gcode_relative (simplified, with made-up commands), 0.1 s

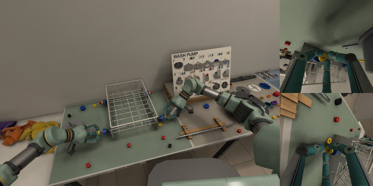R 513 -8 905, -37 59 -72, 14 80 58, 19, tips 0 -15 144, 16 6 145, -18 8 146. L 434 411 907, 46 -52 -72, 20 85 -49, 18, tips 0 14 145, 18 -8 145, -17 -8 145. Base. Camera 42 176 1571, 72 -3 -69, -6 -100 -2

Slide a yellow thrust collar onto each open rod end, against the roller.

T1 G91 G1 X0.8 Y3.1 Z0.7 A0.1 B-0.9 C-2.6 S4.1
T2 G91 G1 X0.1 Y-3.4 Z0.4 A-0.6 B0.0 C-1.0 S3.4
